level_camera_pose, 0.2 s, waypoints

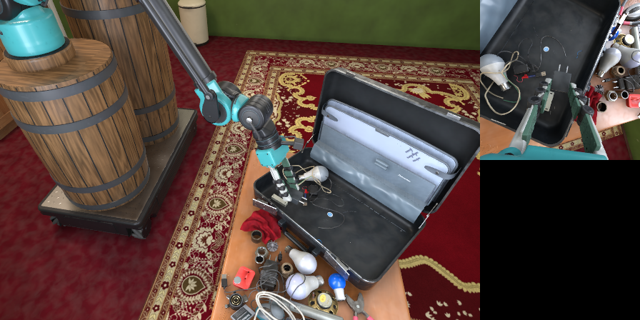R 133 662 573, 39 88 -27, -57 0 -82, 35. Camera 761, -1 69 73, 100 2 0
R533666393539588473443500418035

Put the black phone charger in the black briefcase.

R533676393539588473443500418030
